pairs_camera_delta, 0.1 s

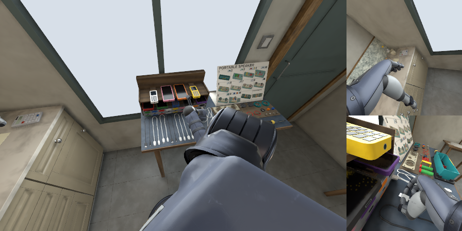R 190 -1 904, -3 26 96, 99 -15 7, 4, tips 19 33 107, 18 59 108, 6 45 63, -10 43 55, -22 42 51. L -479 -11 319, 0 65 76, 79 46 -39, 96, tips 15 12 123, 21 -106 124, 4 -106 125, -13 -107 122, -28 -104 102. Base. Head -53 50. Camera 691, 0 -65 -76

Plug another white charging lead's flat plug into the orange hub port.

R: position x=+0 y=+1 z=+1 rotation rx=-0.1 ry=+0.0 rz=+0.0 grip=-4 thumb thumb_x=+0 thumb_y=+4 thumb_z=-2 index index_x=+0 index_y=-3 index_z=-2 middle middle_x=+0 middle_y=+0 middle_z=+1 ring ring_x=+0 ring_y=-1 ring_z=+0 little little_x=+0 little_y=+0 little_z=+0 | L: position x=+0 y=+0 z=+0 | base forward=+0 left=+0 turn_left=+0.0
